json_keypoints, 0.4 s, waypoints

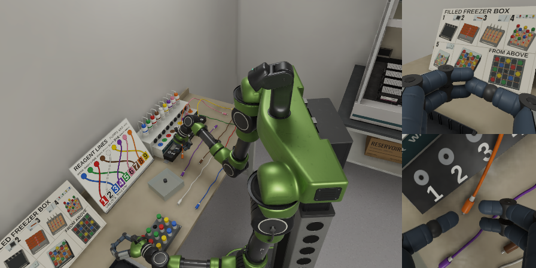R 433 -549 858, 9 -17 -98, -88 -48 0, 23, tips 0 -21 129, 12 19 130, -12 19 131. L 689 91 953, 100 -9 -2, -9 -99 -7, 0, tips 0 5 128, 12 -4 131, -12 -4 131. Base. Camera 234 731 2121, 4 -75 -67, -100 1 -7
{"right": {"points": [422.7, -528.8, 976.3, 451.9, -538.5, 858.3, 414.7, -559.0, 858.4], "thumb": [0.0, -20.5, 129.3], "index": [11.5, 19.1, 130.4], "middle": [-11.5, 19.0, 130.6]}, "left": {"points": [569.6, 102.1, 955.1, 688.2, 81.4, 952.2, 690.0, 101.3, 953.6], "thumb": [0.0, 4.7, 128.0], "index": [11.5, -3.5, 130.7], "middle": [-11.5, -3.5, 130.6]}, "base": [0.0, 0.0, 0.000]}

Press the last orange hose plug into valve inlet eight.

{"right": {"points": [411.7, -533.7, 959.6, 454.8, -537.1, 844.4, 407.7, -564.3, 840.4], "thumb": [0.0, -26.5, 129.3], "index": [11.5, 25.1, 130.4], "middle": [-11.5, 25.0, 130.6]}, "left": {"points": [568.8, 101.5, 954.9, 687.4, 80.5, 952.0, 689.2, 101.1, 953.5], "thumb": [0.0, 5.7, 127.8], "index": [11.5, -2.8, 130.3], "middle": [-11.5, -2.9, 130.3]}, "base": [-0.1, 0.4, 0.001]}
